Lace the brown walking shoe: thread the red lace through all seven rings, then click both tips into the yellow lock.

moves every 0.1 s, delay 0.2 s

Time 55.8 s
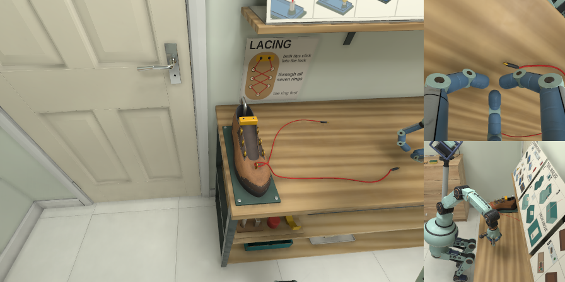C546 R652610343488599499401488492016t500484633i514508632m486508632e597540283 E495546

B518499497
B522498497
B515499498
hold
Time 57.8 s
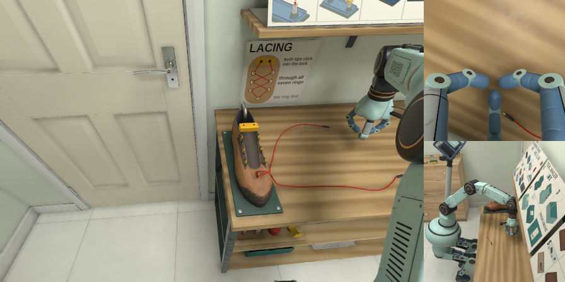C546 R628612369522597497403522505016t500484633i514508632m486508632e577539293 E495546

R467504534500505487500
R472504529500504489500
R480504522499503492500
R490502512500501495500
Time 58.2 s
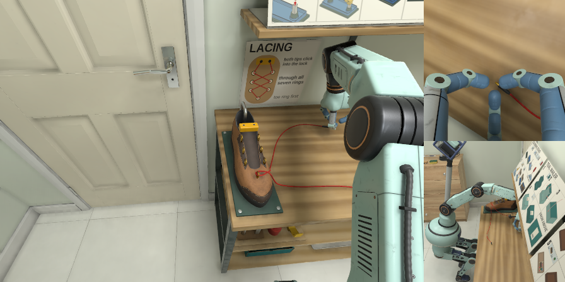C546 R613613384540591494410541513016t500484633i514508632m486508632e568550303 E495546

R497501504500500498500
hold
hold
R505508494
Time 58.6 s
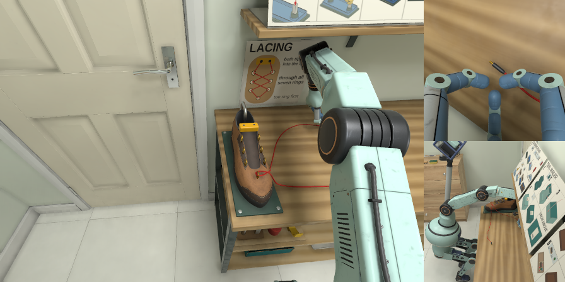C546 R608614390547588492414548515016t500484633i514508632m486508632e565559309 E495546

R509515489
R507516491500499501500
R502514497
R500508500
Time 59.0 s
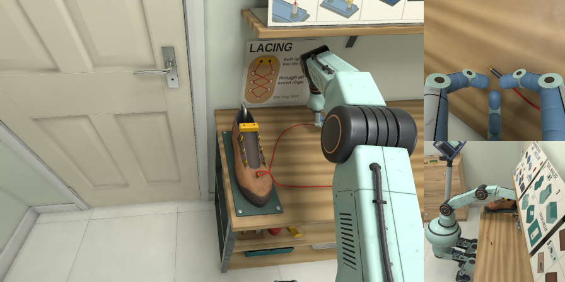C546 R610617388547588492414548515016t500484633i514508632m486508632e565556307 E495546

hold
Ri500501501m499500501
hold
Rt500505500i496498501m503498501
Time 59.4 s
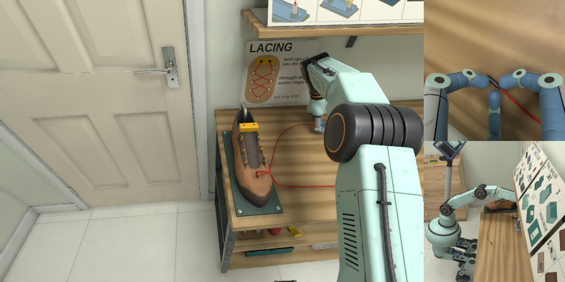C546 R610621387547588493413547514016t500484633i514508632m486508632e565555307 E495546

hold
Rt500505499i496498500m504498500
Rt500505500i495498500m504498500
R500500500t500505500i495498500m504498500
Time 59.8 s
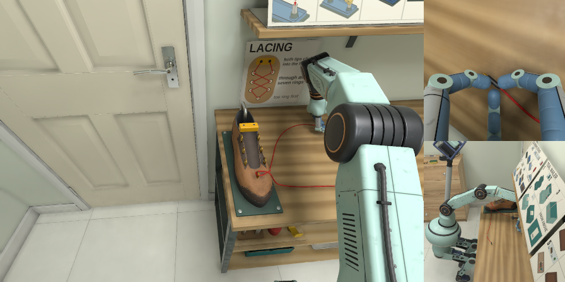C546 R610621387547588493413547514010t500487633i512506633m488506632e565555307 E495546

Rt500504500i498499500m502499500
Rt500505500i500500499m500500499
Rt500501499i496498497m504498497
Rt500501498i495497496m505497496
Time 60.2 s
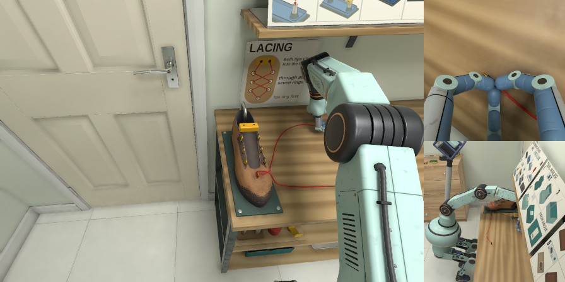C546 R610621387547588493413547514004t500492633i509505634m490505634e565555307 E495546

R500501500
Rt500501499
hold
hold
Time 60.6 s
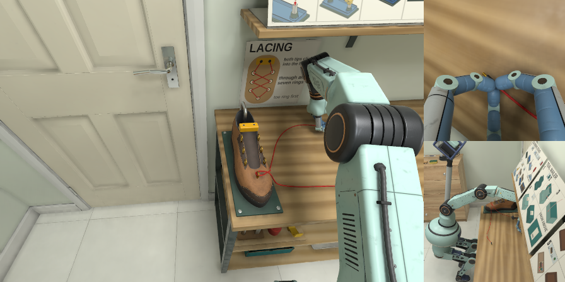C546 R610621387547588492413547514002t500493631i509505633m490505633e565555306 E495546

R500497500
R500495499
R500493494502502501500
R499492488504504503500
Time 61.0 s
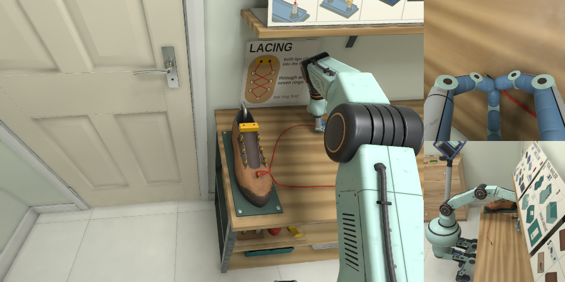C546 R610621387547588492413547514002t500493631i509504633m490504633e565555306 E495546

R499492477507508507500
R498494466509511510500
R497495461511512512500
R497495461511513512500
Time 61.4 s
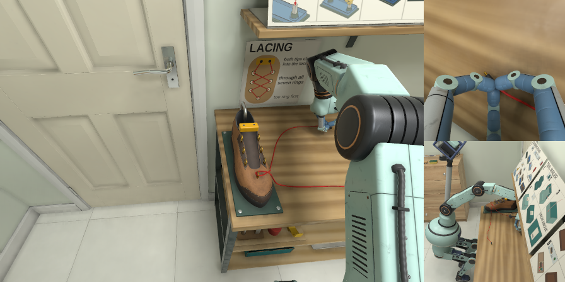C546 R610618382542591495412542522002t500493631i508504633m491504633e566546300 E495546

R498495460511513512500
R498495462511512512500
R498496469509510510500
R498497476506508507500
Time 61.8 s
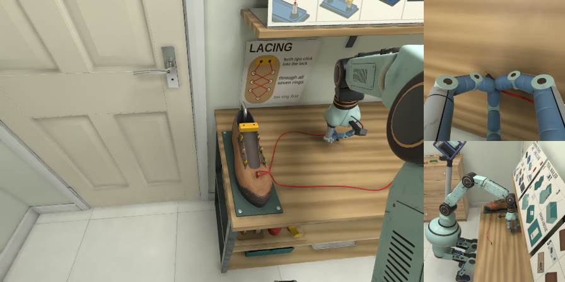C546 R608616365525597505413521544002t500493631i508504633m491504633e565528283 E495546

R499498488503505504500
R500499496
hold
hold
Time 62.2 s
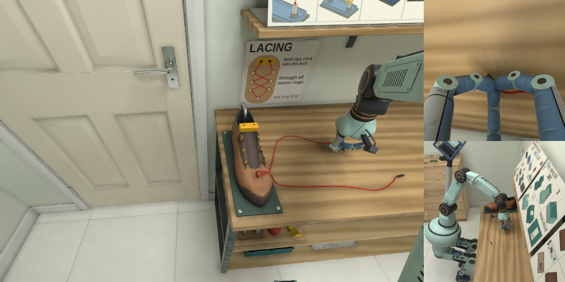C546 R607614355516598513417506556002t500493631i508504633m491504633e564520273 E495546

hold
B499500500
B492499499
B483499498
B478499498
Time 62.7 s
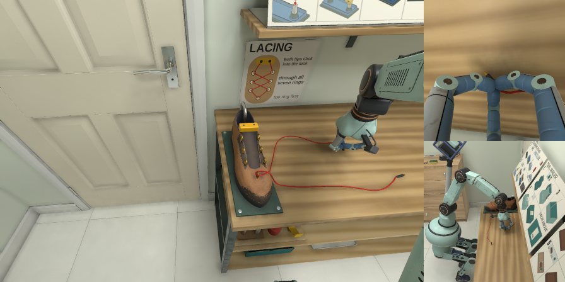C546 R607614355516598512417506556002t500493631i508504633m491504633e564521273 E495546

B485499499
hold
hold
hold
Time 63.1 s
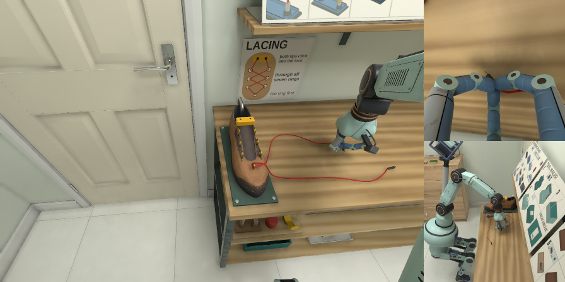C546 R607614355516598513417506556002t500493631i508504633m491504633e564521274 E495546

hold
hold
hold
R491486496500498500500
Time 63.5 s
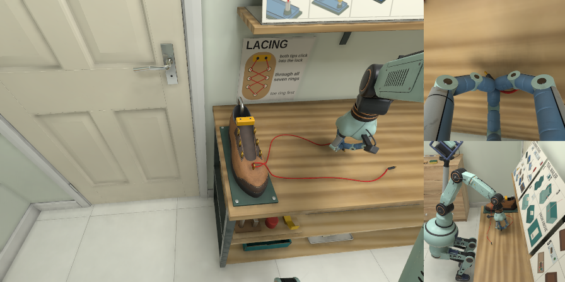C546 R607614355516598512417506556002t500493631i508504633m491504633e564521273 E495546

R480471491501496500500
R470458487501494501500
R465451485501493501500
R463447484501493501500
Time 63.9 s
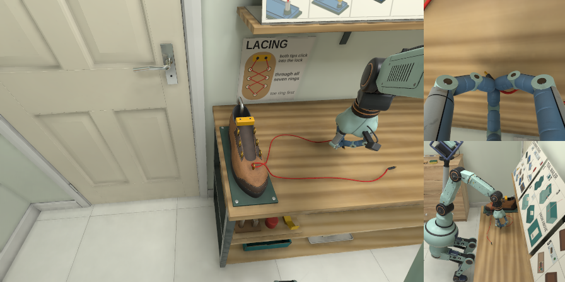C546 R603608353516598514416506554002t500493631i508504633m491504633e561518268 E495546

R463446484501493501500
R463445484501492501500
R462446484500492501500
R462446484500493501500
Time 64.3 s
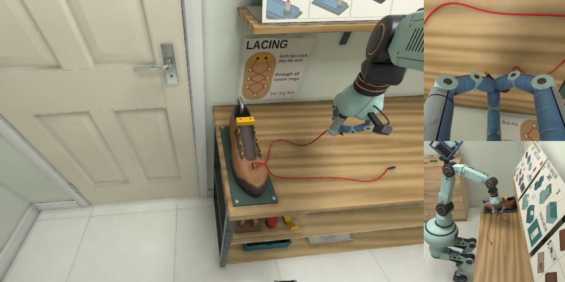C546 R588586347513598517411504545002t500493631i508504633m491504633e554511253 E495546

R463446485501493502500
R463446484501492502500
R462447485501492501500
R459449486501492501500
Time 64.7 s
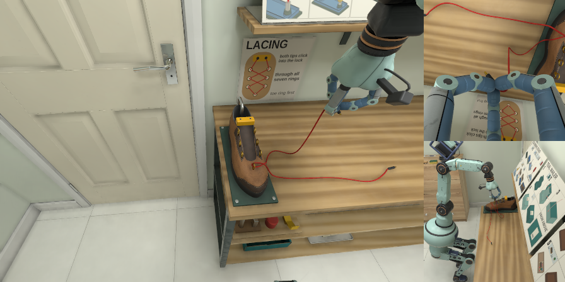C546 R572562340510597520406503535002t500493631i508504633m491504633e551509241 E495546

R456451487501492502500
R453454489502492502500
R450457492503492502500
R447460494504492502500
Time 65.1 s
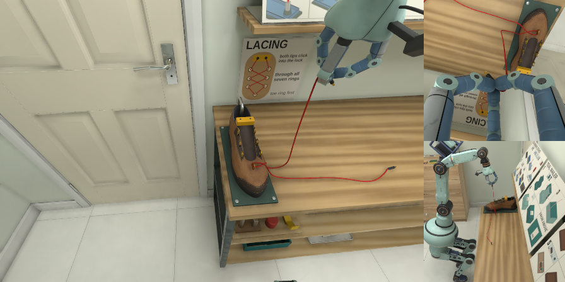C546 R554540333507597524403501524001t500493631i508504633m491504633e553508236 E495546

R444464494504491503500
R440475495503491503500
R437488495503492502500
R437509496501493500500
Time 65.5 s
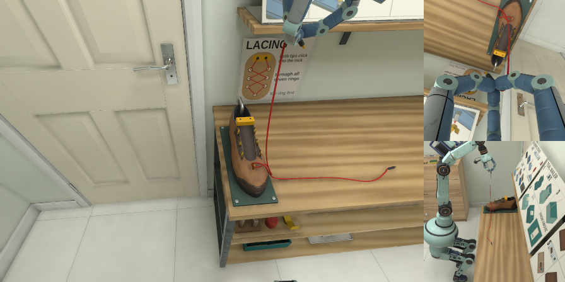C546 R531523330502595530401498512001t500493631i508504633m491504633e555509241 E495546

R441527496499494499500
R447540497497494499500
R450548497497495499500
R452551497497496498500
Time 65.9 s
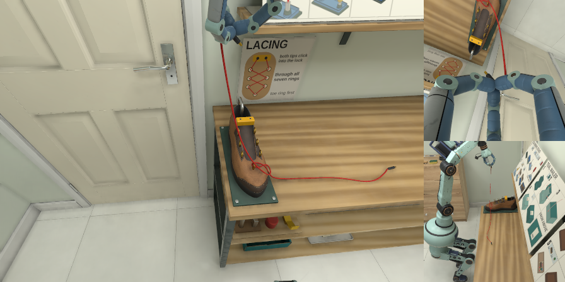C546 R505525328499595532400499502002t500493631i508504633m491504633e551510249 E495546

R455552497496496497500
R468555498496495496500
R485558498496495493500
R507555499496496491500
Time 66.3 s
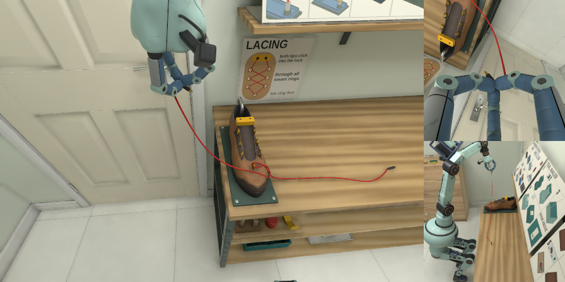C546 R485546326502596527400503495001t500493631i508504633m491504633e545512253 E495546

R525550501496496489500
R535546501497496489500
R537544501497497488500
R538539502498497488500
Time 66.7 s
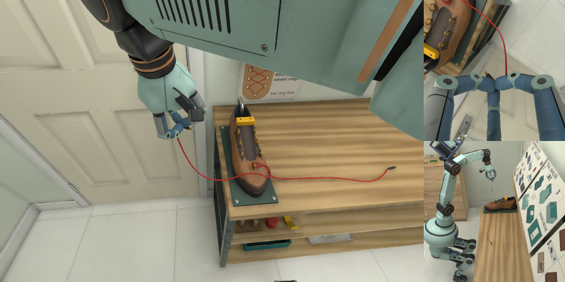C546 R486569325513597522402516488001t500493631i508504633m491504633e544512254 E495546

R539534504499496488500
R538525504500495489500
R535516505502495491500
R535512506503495491500
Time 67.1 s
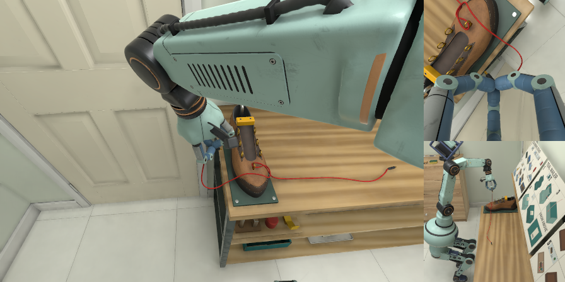C546 R504587327529594520407532482001t500493631i508504633m491504633e547512253 E495546

R534510506502495491500
R529508505502496492500
R521505504502497494500
R511502502501498497500
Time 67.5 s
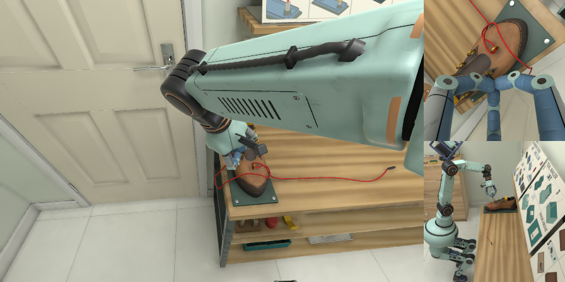C546 R519593329539589525414545476001t500493631i508504633m491504633e550511251 E495546

hold
R500500500
hold
hold
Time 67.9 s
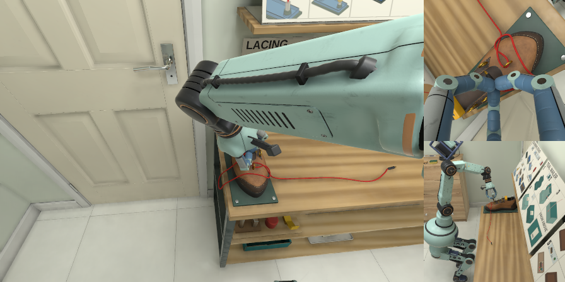C546 R525594331542586528417549474001t500493631i508504633m491504633e551510249 E495546

hold
hold
hold
hold
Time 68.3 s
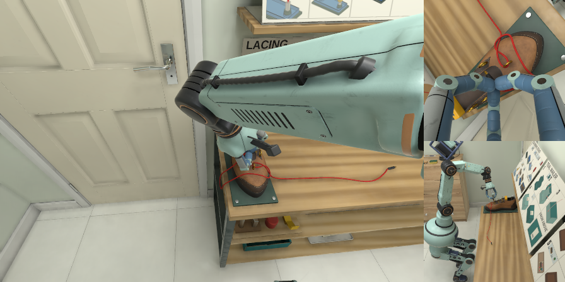C546 R525594331543586528417550474001t500493631i508504633m491504633e551510249 E495546

hold
R503502502499499504500
R507503503497498509500
R509504503496498510500
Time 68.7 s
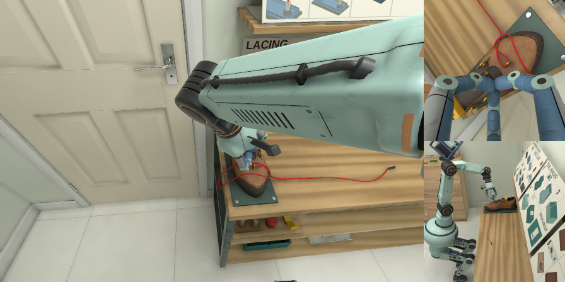C546 R525594331543586528417550474001t500493631i508504633m491504633e551510249 E495546

R509505504497498508500
R508505504499499505500
R507504504
R506503503
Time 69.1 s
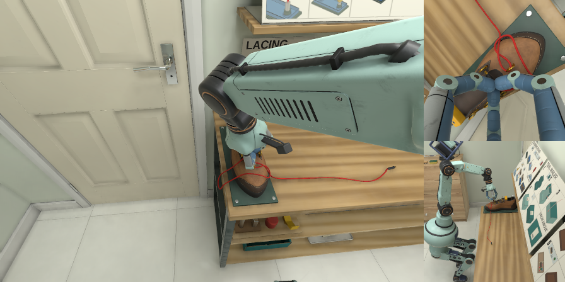C546 R528596332531592525412538470001t500493631i508504633m491504633e553510247 E495546

R507503503500500499500
R507502503502501495500
R506501503503502491500
R504500502504502489500
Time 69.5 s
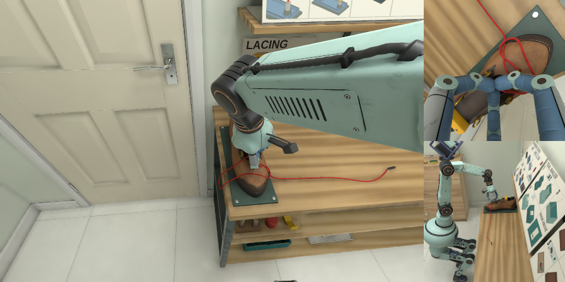C546 R531598333530592525412536470001t500493631i508504633m491504633e553510246 E495546

R503500502504502490500
R502500501502501494500
hold
hold
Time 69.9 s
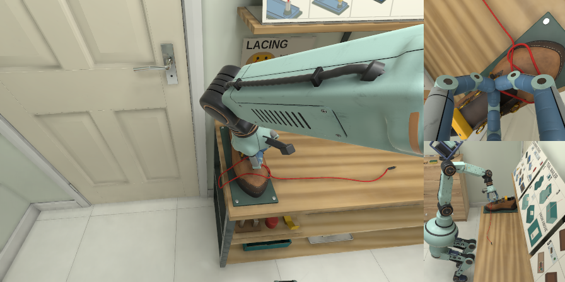C546 R533598335543586529417550474001t500493631i508504633m491504633e552510249 E495546

R500499500
R500500500
hold
hold
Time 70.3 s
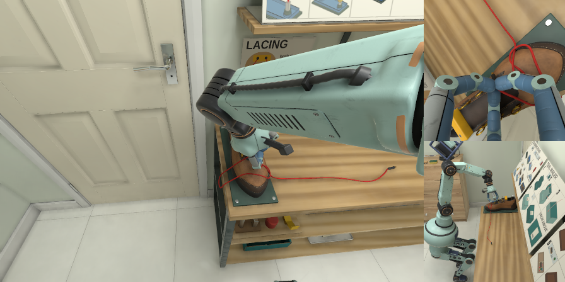C546 R534598335544585529418551475001t500493631i508504633m491505633e551511250 E495546

hold
hold
R500500500501505498500
R500500500501510497500
R500500500501512496500
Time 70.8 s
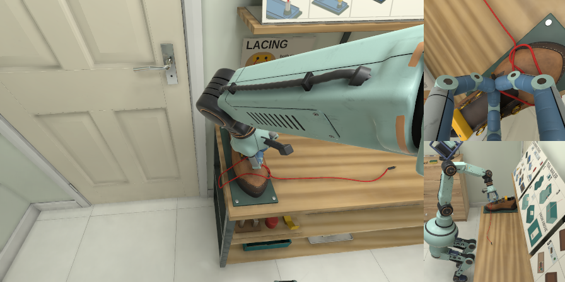C546 R534598335544585529418551475001t500493631i508504633m491504633e551511250 E495546

R500500500501512496500
R500499500501508498500
hold
hold
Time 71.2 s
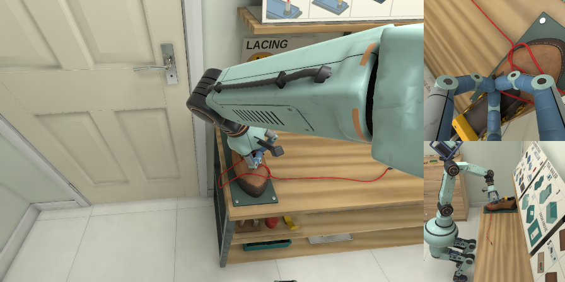C546 R534598335553582522418556489001t500493631i508504633m491505633e548512255 E495546

hold
hold
R501500500
R501500500500500499500
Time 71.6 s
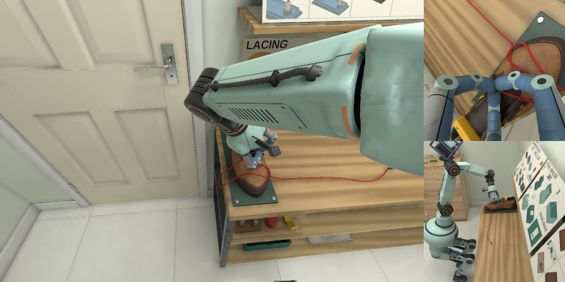C546 R534598335554582521418556491001t500493631i508504633m491505633e547512255 E495546

R501500500500500498500
R501500500
hold
hold
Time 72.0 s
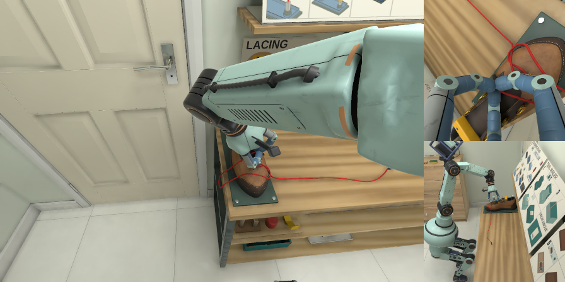C546 R534598335555581521419557491001t500493631i508505633m491505633e547513256 E495546

hold
Rt500498500i498499498m502499498
Rt500496501i500500499m500500499
Ri501501500m500501500
Rt500497501
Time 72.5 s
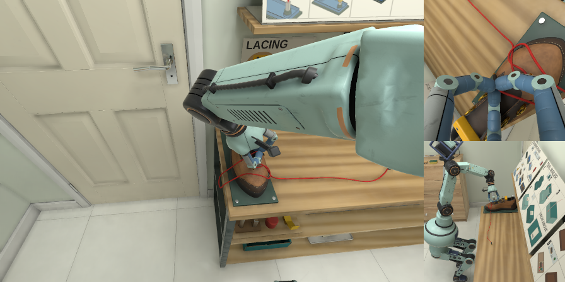C546 R534598335555581522419558491002t500493631i508505633m491505633e547513256 E495546

Ri501501500
Rt500496501i503502500m497501500
hold
hold
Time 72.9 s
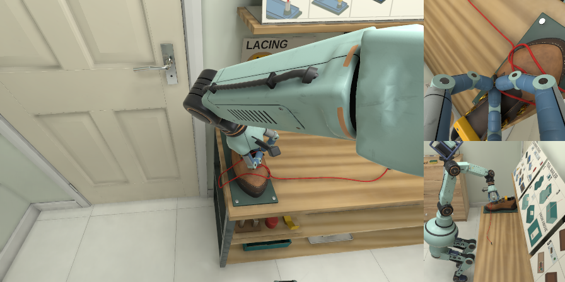C546 R534598335555581521419558491006t500489632i509506633m491506633e547513256 E495546

hold
hold
hold
hold
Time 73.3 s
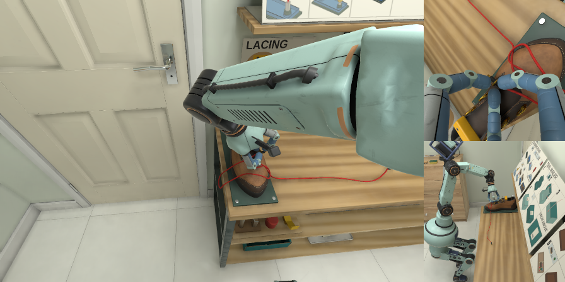C546 R534598335555581521419558491012t500486633i512507633m488507633e547513256 E495546

hold
hold
hold
hold
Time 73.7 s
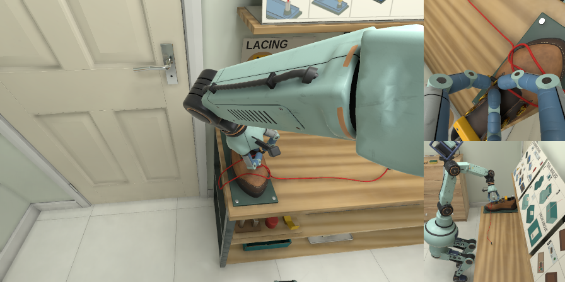C546 R534598335555581521419558491012t500486633i512507633m488507633e547513256 E495546

R503494500501499507500t500499500i501500500m499501500
R506489499502497514500
R509488498502494522500
R509492498502492528500
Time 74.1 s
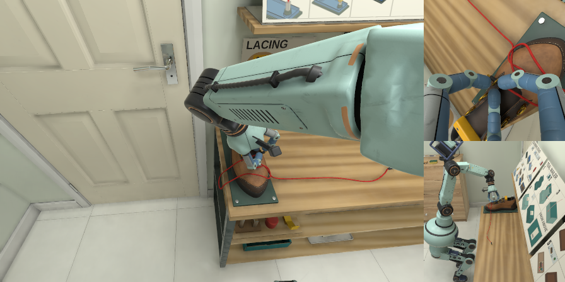C546 R534597334552583522417555491012t500486633i512507633m488507633e548512254 E495546

R510496498502491532500
R510499498503491533500
R510501499503491533500
R510502500503491533500
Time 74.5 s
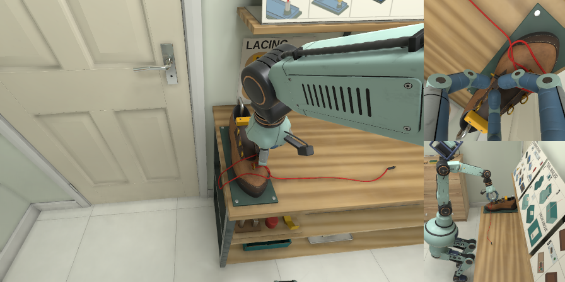C546 R537594334514595527404519482014t500485633i513507633m487508633e556508238 E495546

R509503501504491533500
R509503501504491533500
R508501502504492528500
R506501502503494522500
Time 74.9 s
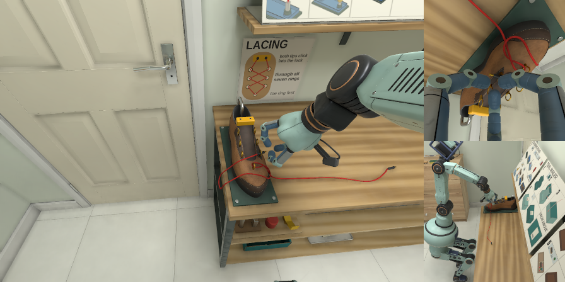C546 R541595334465589530408474470014t500485633i513507633m487508633e551508234 E495546

R503501500502497513500
R500500500501499505500
R499500500
hold
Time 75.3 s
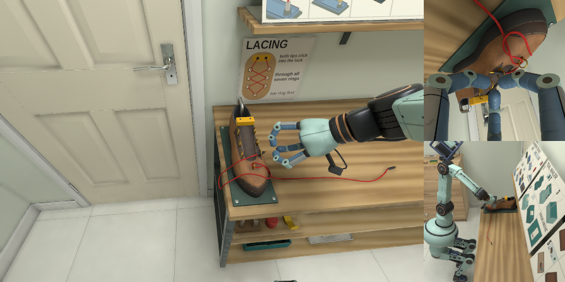C546 R543595334436571529424448462014t500485633i513507633m487508633e551509245 E495546

R500501500
R497506502501499500500
R493511505503498501500
R491514507503498501500
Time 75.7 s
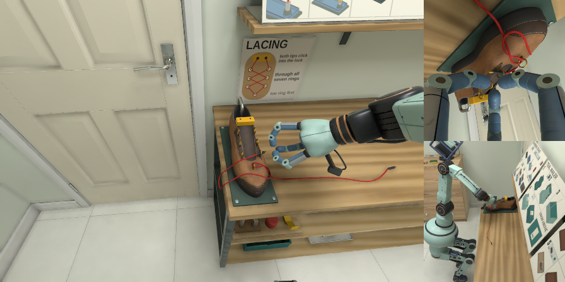C546 R543595334436571529425447461014t500485633i513507633m487508633e552509245 E495546

R492513506503499501500
R493510504
R494507503
R496504502
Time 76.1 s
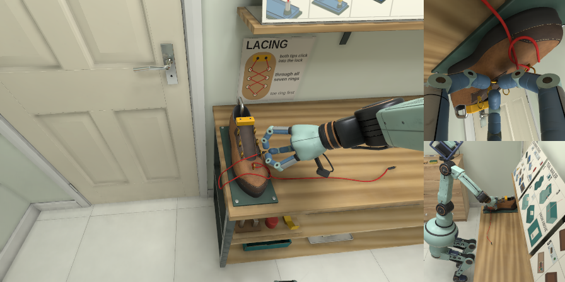C546 R539601337434568530426448457014t500485633i513507633m487508633e553510249 E495546

R498502501
hold
Rt500505500i496498500m504497500
Ri495498500
Rt500505500i495498500m505497500
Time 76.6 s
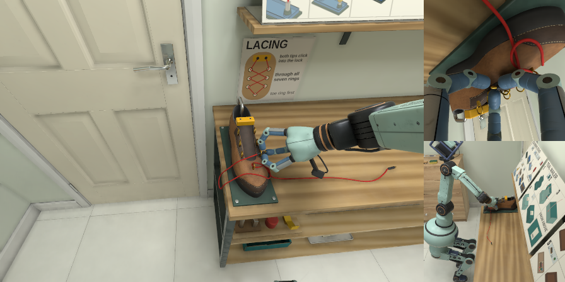C546 R538603337434568530426448457014t500485633i513507633m487508633e553511250 E495546

Rt500505500i495497500m505498500
Rt500501499i498499498m503499498
Rt500503497i495497495m505498495
Rt500502497m505498495
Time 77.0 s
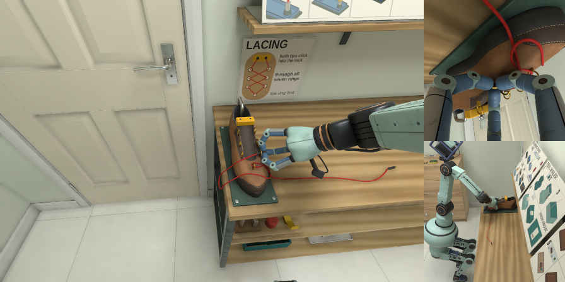C546 R538603337434568531426448457005t500490633i509505634m490505634e553511250 E495546

hold
Rt500501499
hold
hold
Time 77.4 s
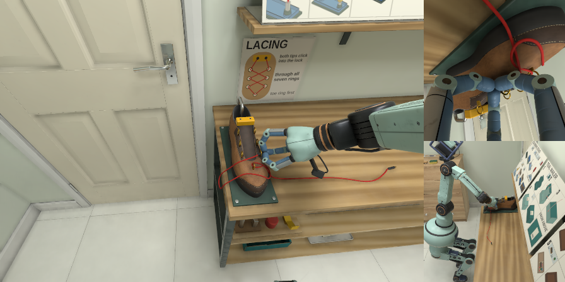C546 R538603337434568531426448457002t500492631i508504632m491504632e553511250 E495546

R508499501
R518498502500500499500
R528498504498501497500
R535498507496503494500t500502499i495498497m505498497
R543499512492505489500i496499498
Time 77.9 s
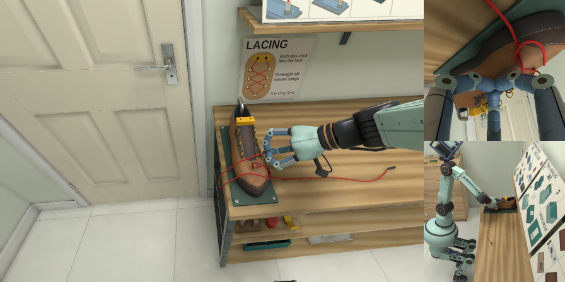C546 R541602338434569531426448457002t500492631i508503632m491504632e554511251 E495546

R547501515489508485500
R531502510492506489500t500501500
R511501504497502495500t500501500
hold
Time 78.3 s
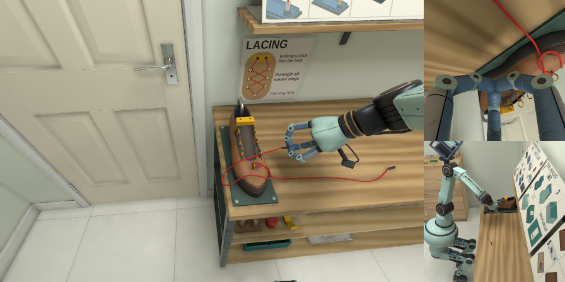C546 R559602342447581527416456468000t500492631i508503631m492504631e557512256 E495546

Rm503499499
R500500500t500500501i498500499m502500499
hold
Rt500498500i499500499m500500499
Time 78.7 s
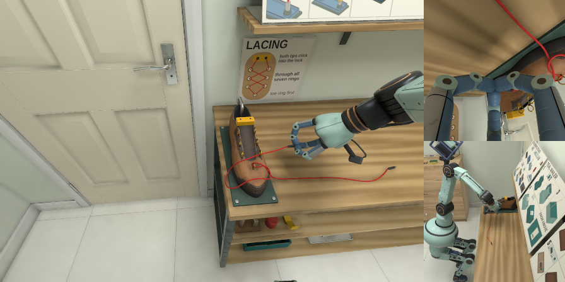C546 R562602343451583526414459471000t500493631i508504631m492504632e557513257 E495546

Rt500495500i503502500m497502500
Rt500492501i506504501m494503501
Rt500493501i506504501m494504501
hold
